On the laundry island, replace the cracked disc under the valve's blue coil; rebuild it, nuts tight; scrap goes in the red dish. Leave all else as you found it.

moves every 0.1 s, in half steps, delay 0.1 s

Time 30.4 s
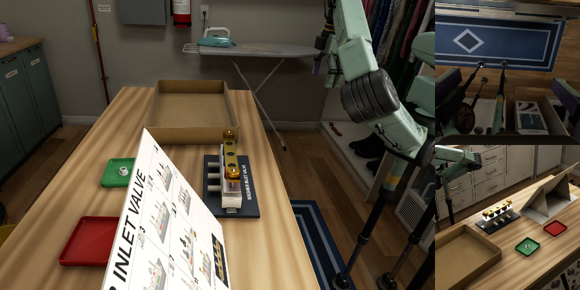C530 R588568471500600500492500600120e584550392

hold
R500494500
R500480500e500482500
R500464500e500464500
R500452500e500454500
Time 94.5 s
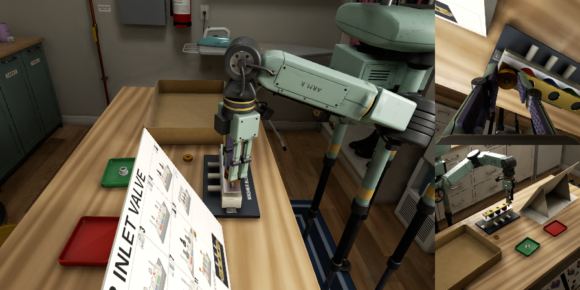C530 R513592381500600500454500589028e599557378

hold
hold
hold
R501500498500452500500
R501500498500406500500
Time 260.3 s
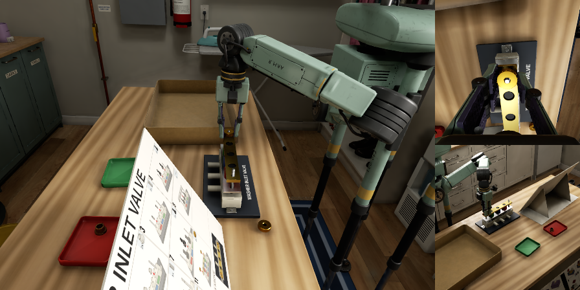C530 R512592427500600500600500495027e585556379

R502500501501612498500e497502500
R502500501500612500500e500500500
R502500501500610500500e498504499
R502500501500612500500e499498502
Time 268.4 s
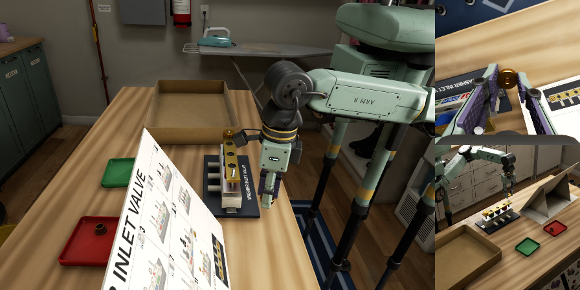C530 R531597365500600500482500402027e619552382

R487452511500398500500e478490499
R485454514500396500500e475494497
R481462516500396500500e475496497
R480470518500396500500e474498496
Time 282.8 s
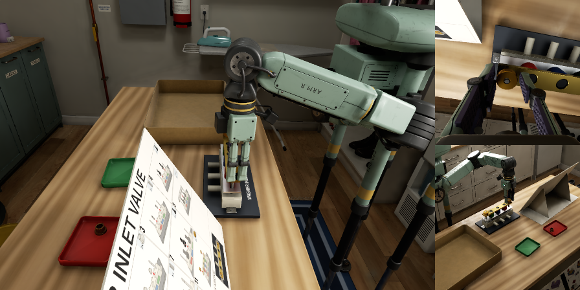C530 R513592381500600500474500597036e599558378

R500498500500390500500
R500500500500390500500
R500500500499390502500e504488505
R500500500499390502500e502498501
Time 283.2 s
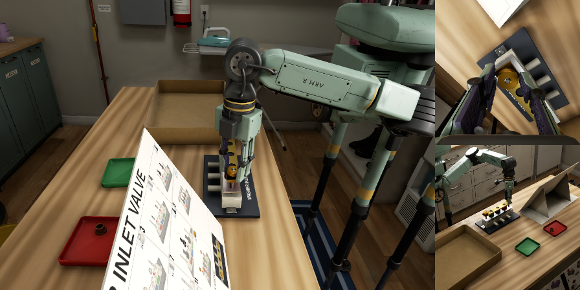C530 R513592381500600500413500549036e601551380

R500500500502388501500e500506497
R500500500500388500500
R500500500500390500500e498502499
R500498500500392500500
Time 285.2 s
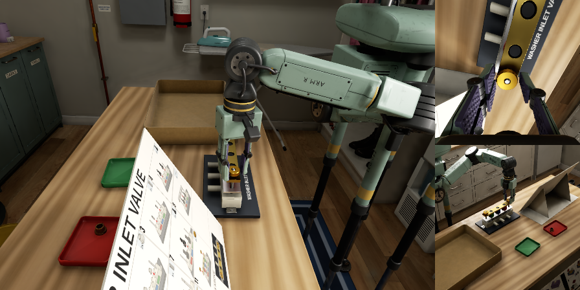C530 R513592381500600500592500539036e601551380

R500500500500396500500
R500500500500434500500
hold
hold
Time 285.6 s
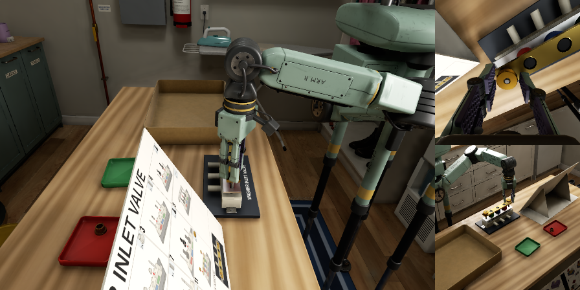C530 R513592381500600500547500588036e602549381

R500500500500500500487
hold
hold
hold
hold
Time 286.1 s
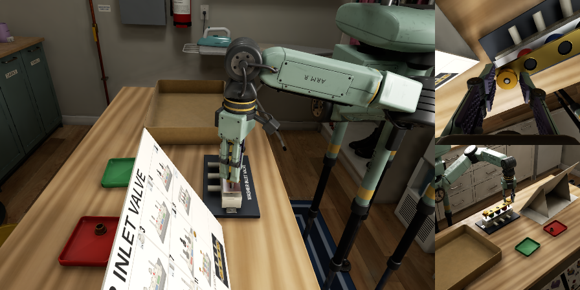C530 R513592381500600500545500589036e602548381

hold
hold
hold
hold
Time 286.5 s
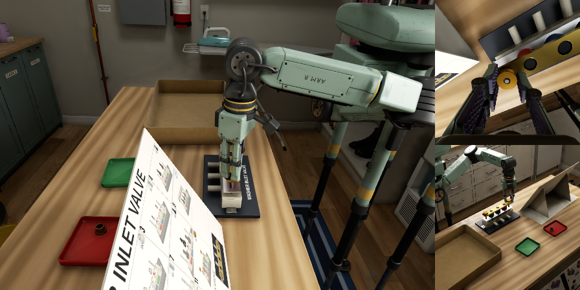C530 R513592381500600500545500589027e602548381

R500500500500500500495
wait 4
R500500500500546500500e495524489
R500500500500590500500
R500500500500610500500
R500500500500612500500
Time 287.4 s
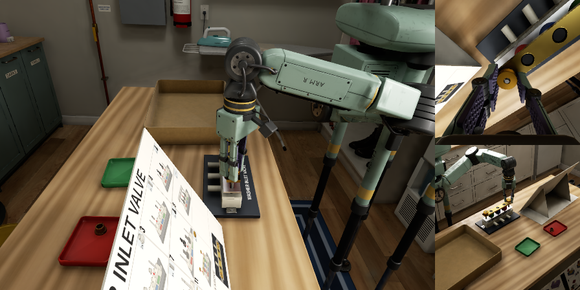C530 R513592381500600500563500578027e601552380

R499500502500610500500e495510496
R499500502500612500500
R499500502500610500500e502498501
R499500502501612498500e503494502
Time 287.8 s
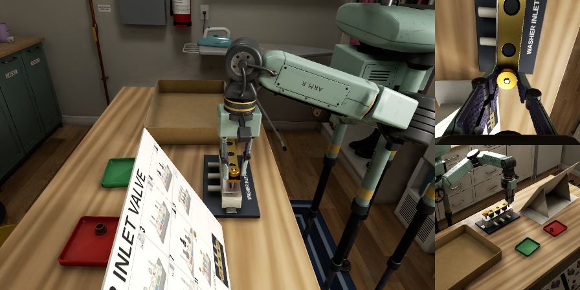C530 R513592381500600499600500498027e600556378

R500500503501612498500
R500500503501610498500e498502499
R500500503501610498500e500500500
R500500503500612500500e502496501
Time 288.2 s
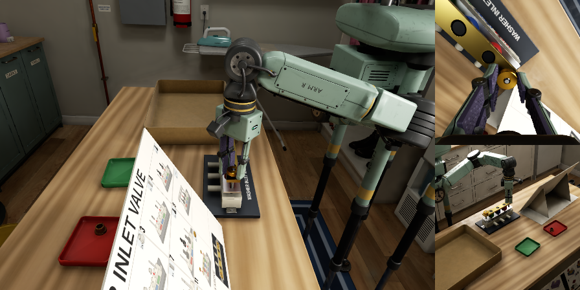C530 R513592381500600500568500426027e600557378

R500500503500610500500e502498501
R500500503500614500500e498502499
R502500501500612497500e499496502
R503500502500610497500
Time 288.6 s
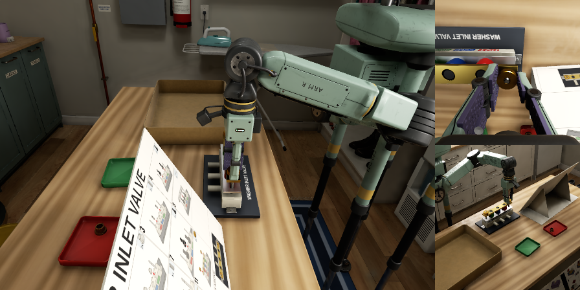C530 R513592381499600500492500400027e600557378

R503500502500612500500e503494502
R503500502500612500500
R503500502501612498500e503494502
R502500501500612497500e500494503
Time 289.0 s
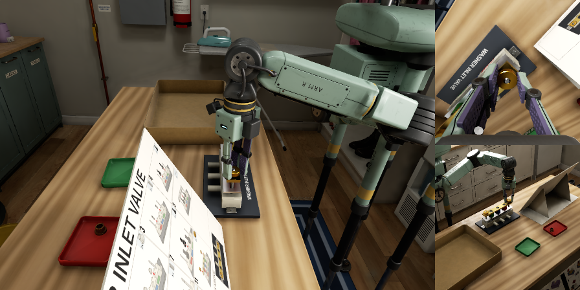C530 R513592381499600500423499436027e600557378

R502500501498610499500e500500500
R503500500500612497500e502498501
R503500500501610498500
R503500500501610498500e500500500
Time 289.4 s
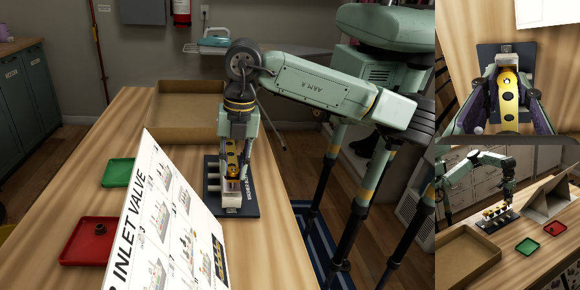C530 R513592381500600500401500513027e600556378

R503500500500610500500e502496501
R503500500498610499500
R501500498498612499500e495518494
R501500498500606500500e500498500
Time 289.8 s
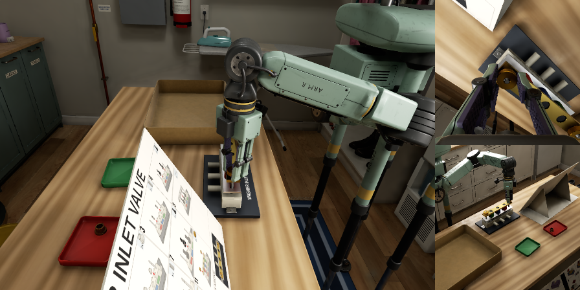C530 R513592381500600500440500580027e600557378

R501500498500566500500
R501500498500524500510
R500500500500504500509
hold
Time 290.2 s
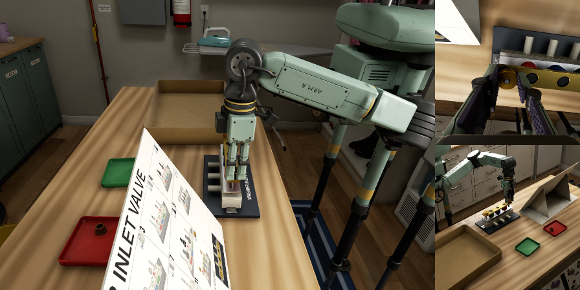C530 R513592381500600500487500599028e600557378

hold
R500500500498492499500
R500500500500454500500
R500500500500414500500
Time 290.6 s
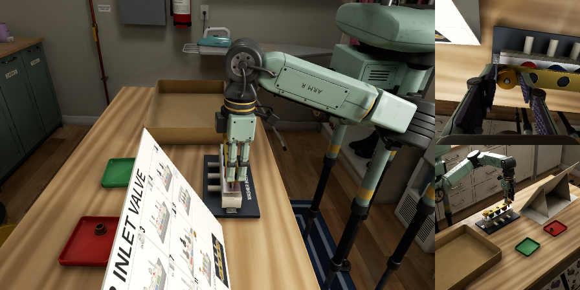C530 R513592381500600500485500599036e600557378

R500500500500392500500e509462514
R500500500500390500500
R500500500500390500500e502492504
R500500500500390500500
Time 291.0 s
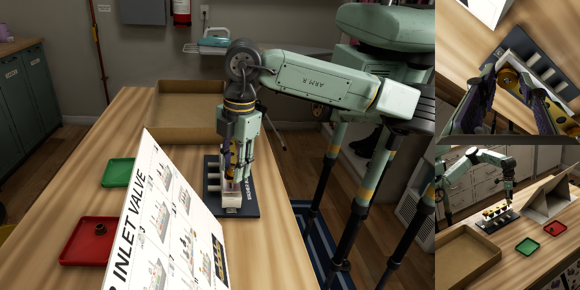C530 R513592381500600500424501565036e601551380

R500500500502388501500e501506498
R500498500499390502500e503500500
R500500500499390502500e499512494
R500500500500388500500
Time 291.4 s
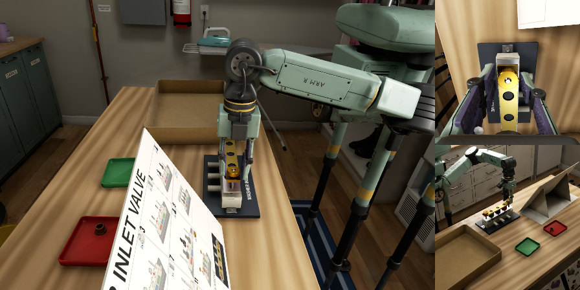C530 R513592381500600500400500491036e601551380

R500502500500388500500e500500500
R501500498500390500500e500500500
R500500500500390500500e500508497
R500500500500388500500e500502500
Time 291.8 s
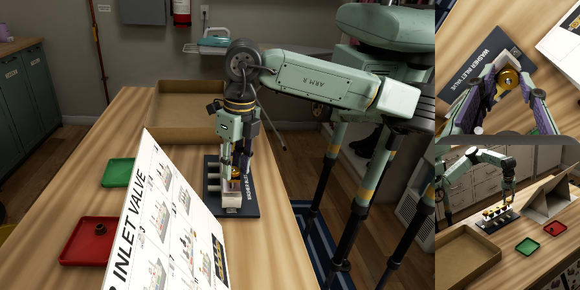C530 R513592381500600500438500422036e601551380

R500500500499392502500e503494502
R500500500499390502500e503500500
R500500500500390500500
R500500500500388500500e498504499
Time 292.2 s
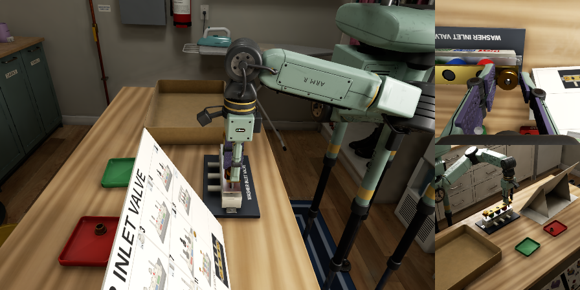C530 R513592381500600499514499401036e601551380

R500498500500386500500
R500500500502390501500e498510496
R501500498500390500500e501502498
R500502500500392500500e498502499
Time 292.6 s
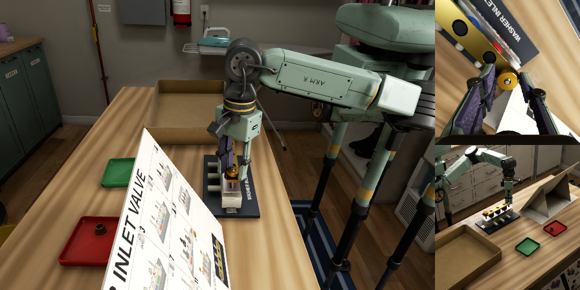C530 R513592381500600500582500443036e601551380

R500500500500388500500e500498500
R500500500500388500500e500506497
R500500500500390500500e500502500
R500500500500388500500e500494503
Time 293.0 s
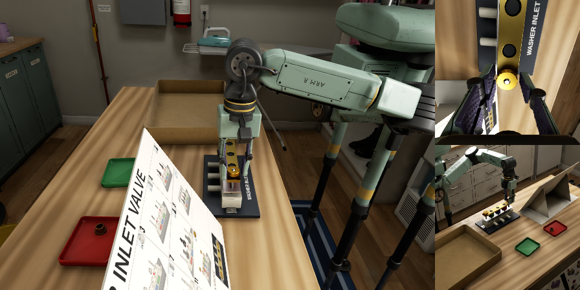C530 R513592381500600500598500520036e601551380

R500500500500388500500e502492504
R500500500500396500500e500494503
R500500500500432500500
hold
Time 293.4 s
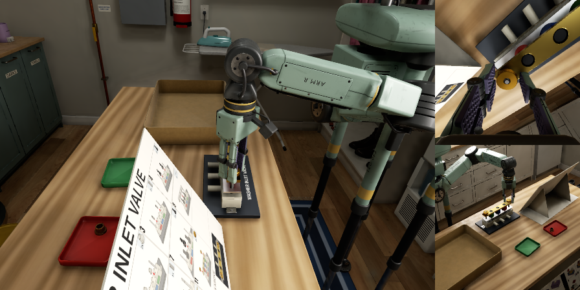C530 R513592381500600500555500583036e601550381

hold
R500500500500500500486
hold
hold
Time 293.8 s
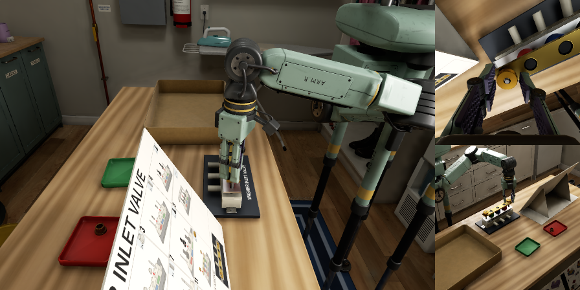C530 R513592381500600500545500589035e601550381

hold
hold
hold
hold
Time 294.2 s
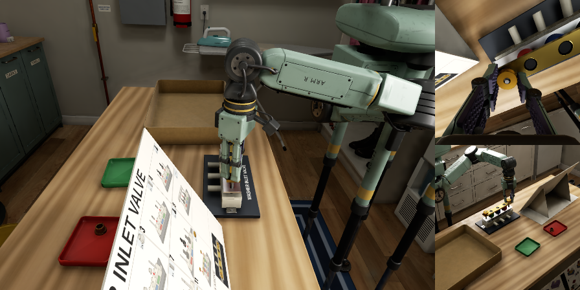C530 R513592381500600500545500589027e601550381

hold
R500500500500546500500
R500500500500590500500
R500500500500608500500
R500500500500610500500
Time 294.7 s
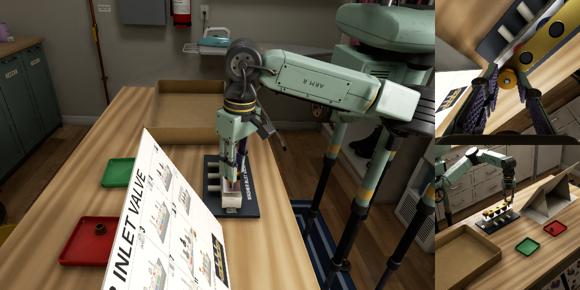C530 R513592381500600500577500563027e601552380

R499500502500610500500e496514495
R499500502500614500500
R499500502500612500500e500500500
R499500502501612498500e502496501
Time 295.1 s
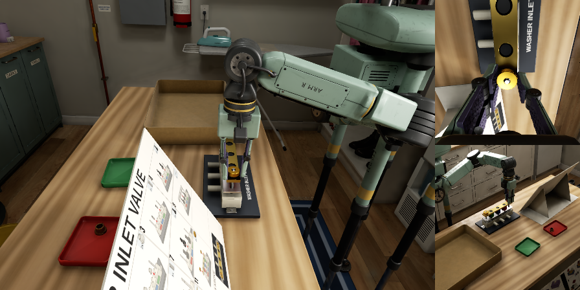C530 R513592381500600499600500498027e600557378

R500500503501612498500e500500500
R500500503500612500500e502496501
R500500503500612500500
R500500503501610498500e502496501
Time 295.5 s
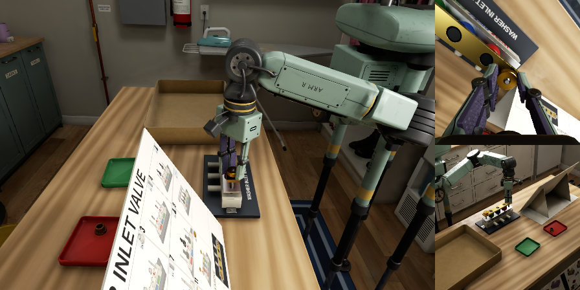C530 R513592381500600499559500419027e600556378

R500500503501610498500e497498500
R500500503501612498500e502496501
R502500501501610498500e502498501
R502500501500612500500
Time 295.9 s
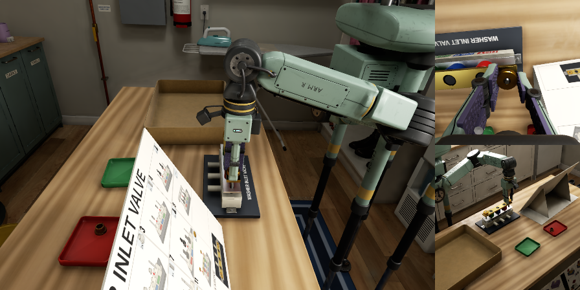C530 R513592381500600500482500402027e600556378

R502500501500610500500e500500500
R503500502501610498500
R503500502500610497500e502496501
R502500501500612497500e503494502
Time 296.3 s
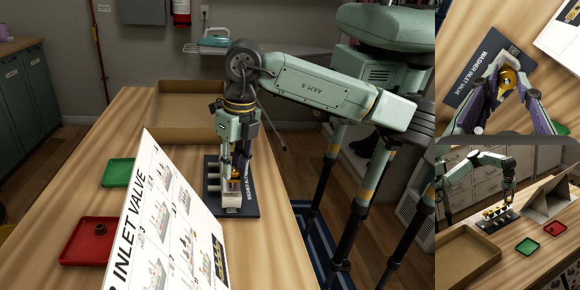C530 R513592381500600500423500437027e600557378

R502500501501612498500e500500500
R502500501501610498500e502498501
R503500500501612498500
R503500500498610499500e503494502
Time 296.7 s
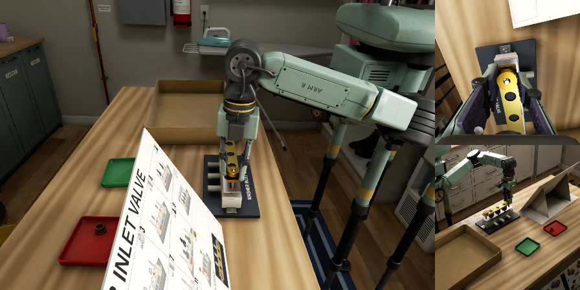C530 R513592381500600500403500523027e600556378

R503500500498610499500e502494501
R503500500498612499500
R503500500500612497500e495510496
R503500500500604497500e499498502
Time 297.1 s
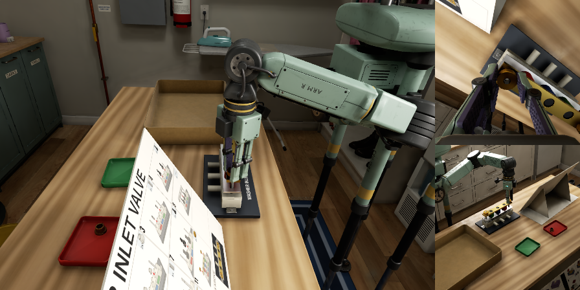C530 R513592381500600500449500586027e600558378

R501500498500566500500
R501500498500526500510
R501500498500504500509
hold
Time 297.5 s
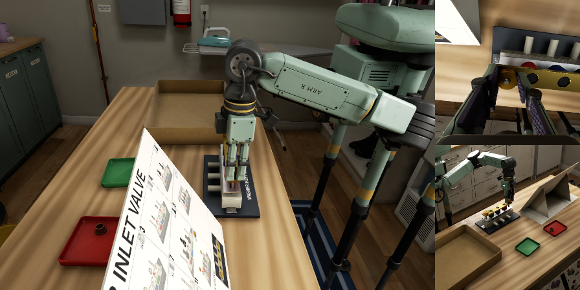C530 R513592381500600500487500599030e599558378

hold
R500500500500492500500
R500500500500454500500
R500500500500412500500e509468511
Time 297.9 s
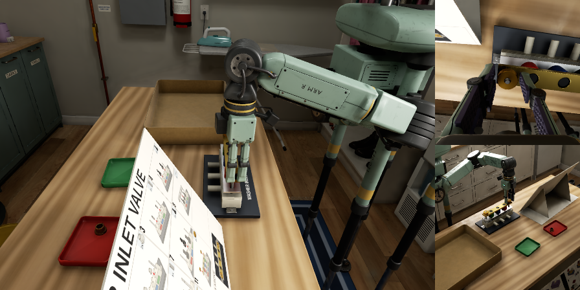C530 R513592381500600500481500598036e600558378

R499500502500390500500
R499500502500386500500
R500500500500386500500e502490504
R501500498500388500500
